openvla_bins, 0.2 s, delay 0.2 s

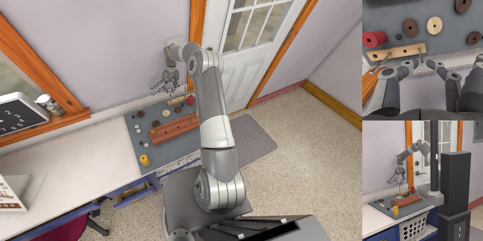R -81 -219 1032, -10 59 80, -96 15 -23, 18, tips 0 -22 176, 30 125 157, 0 19 178, -30 125 157. Base. Head -15 56. Camera 1662, 0 -57 -83

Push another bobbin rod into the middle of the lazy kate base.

128 129 128 128 128 128 18 128 132 128 128 128 128 128 124 128 128 128 128 128 128 128 128 128
